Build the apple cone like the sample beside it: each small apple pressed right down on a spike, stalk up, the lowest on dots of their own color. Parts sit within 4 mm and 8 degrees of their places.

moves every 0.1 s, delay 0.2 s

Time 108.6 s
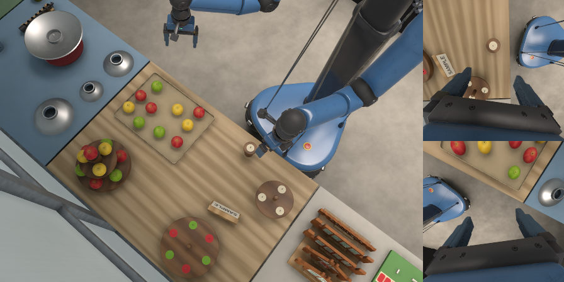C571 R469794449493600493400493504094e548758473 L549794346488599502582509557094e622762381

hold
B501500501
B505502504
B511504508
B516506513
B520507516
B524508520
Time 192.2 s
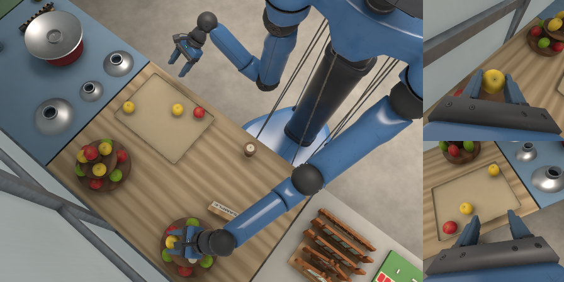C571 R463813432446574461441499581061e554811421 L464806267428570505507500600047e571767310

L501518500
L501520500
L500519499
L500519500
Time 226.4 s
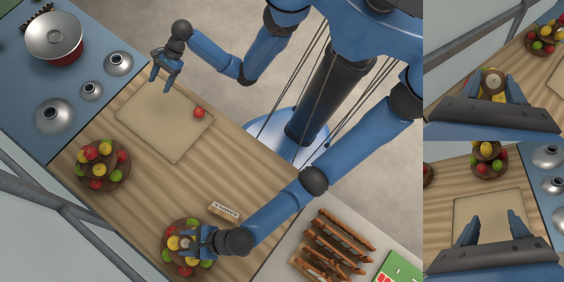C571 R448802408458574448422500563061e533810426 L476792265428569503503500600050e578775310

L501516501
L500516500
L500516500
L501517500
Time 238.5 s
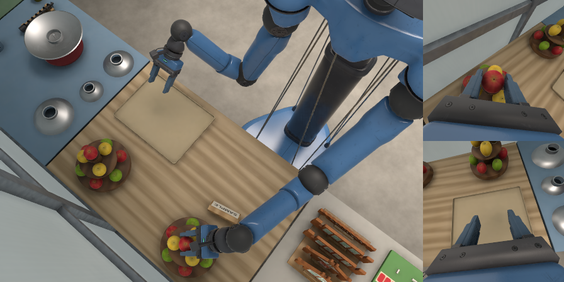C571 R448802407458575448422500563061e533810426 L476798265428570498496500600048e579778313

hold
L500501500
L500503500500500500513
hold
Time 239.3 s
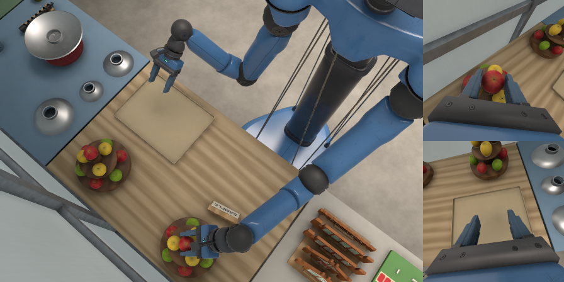C571 R448802408458574448422500563061e533810426 L476798265428570498496500600056e579778313

L500498501
L501491501
L502482500
L505468498500499500500
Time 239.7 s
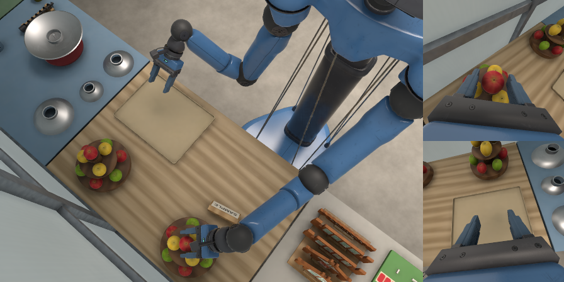C571 R448802408458575448422500563061e533810426 L476798265428570498496500600061e579778313

L510456497500497500533
L521453496500496500500
L531457494500496500500
L540469492500496500500
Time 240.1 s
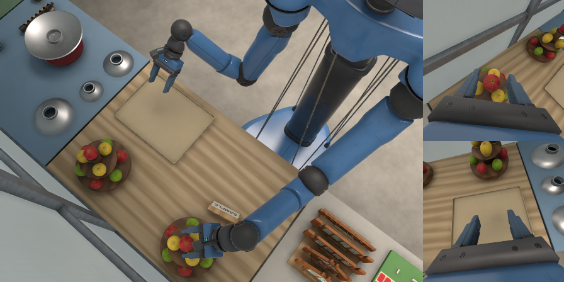C571 R448802408458575448422500563061e533810426 L479782264428569495493500600061e578776311

L544480492500497500500
L536491493500498500500
L523497495500498500500
L511500498
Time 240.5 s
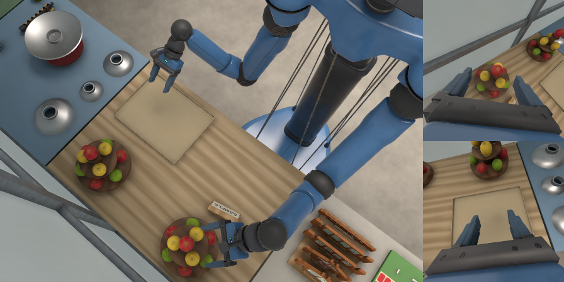C571 R448802408458574448422500563061e533810426 L497770261428569491488500599094e583779309

hold
hold
hold
hold
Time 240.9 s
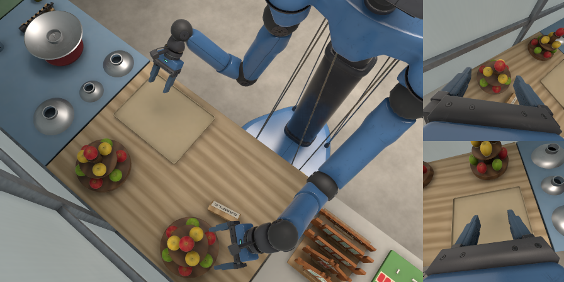C571 R448802408458575448422500563061e533810426 L501770260428569490486500599094e586781308

hold
hold
hold
hold
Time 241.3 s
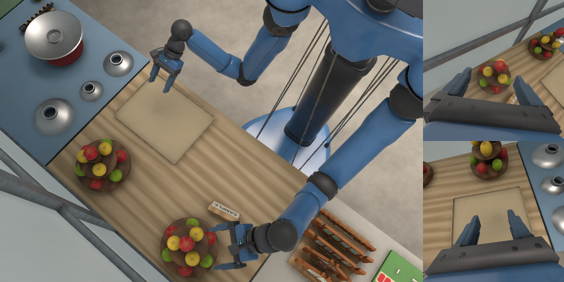C571 R448802408458575448422500563061e533810426 L501770260428569490486500599094e586781308

hold
hold
hold
hold
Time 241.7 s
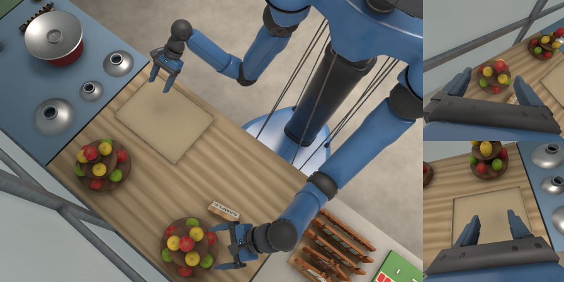C571 R448802408458575448422500563061e533810426 L501770260428569490486500599094e586781308

done
